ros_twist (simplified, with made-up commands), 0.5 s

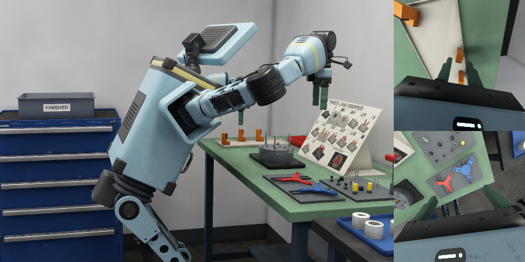R 462 -401 309, 1 0 -100, -27 -96 0, 110. L 504 529 107, 0 1 -100, 39 92 1, 34. Base. Camera -327 -1887 487, 23 96 -17, 97 -24 1

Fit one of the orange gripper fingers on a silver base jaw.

right_twist: {linear: {x: 0.000, y: 0.000, z: 0.000}, angular: {x: 0.00, y: 0.00, z: 0.00}}
right_gripper: {position: 0.110}
left_twist: {linear: {x: 0.000, y: 0.000, z: -0.007}, angular: {x: 0.00, y: 0.00, z: 0.00}}
left_gripper: {position: 0.034}
cmd_vel: {linear: {x: 0.000, y: 0.000}, angular: {z: 0.000}}
